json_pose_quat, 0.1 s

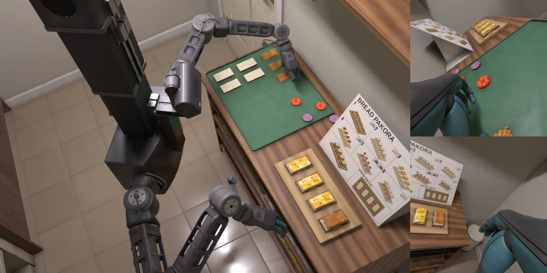R 451 -251 1134, 0 0 -100, 100 0 0, 96, tips 15 -12 123, 21 106 124, 4 106 125, -13 107 122. L 443 589 855, 0 1 -100, -60 80 1, 36, tips 15 -11 112, 15 -82 113, 7 -44 74, -10 -40 66. Base. Camera 541 -691 2404, -23 49 -84, 97 21 -14
{"right": {"position": [0.451, -0.251, 1.134], "rotation": [0.000, -0.707, -0.707, 0.000], "gripper": 0.096, "thumb": [0.015, -0.012, 0.123], "index": [0.021, 0.106, 0.124], "middle": [0.004, 0.106, 0.125], "ring": [-0.013, 0.107, 0.122]}, "left": {"position": [0.443, 0.589, 0.855], "rotation": [0.000, -0.315, 0.949, 0.004], "gripper": 0.036, "thumb": [0.015, -0.011, 0.112], "index": [0.015, -0.082, 0.113], "middle": [0.007, -0.044, 0.074], "ring": [-0.010, -0.040, 0.066]}, "base": [0.000, 0.000, 0.000]}

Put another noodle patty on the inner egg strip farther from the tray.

{"left": {"position": [0.431, 0.622, 0.838], "rotation": [0.000, -0.316, 0.949, 0.006], "ring": [-0.010, -0.040, 0.065]}}
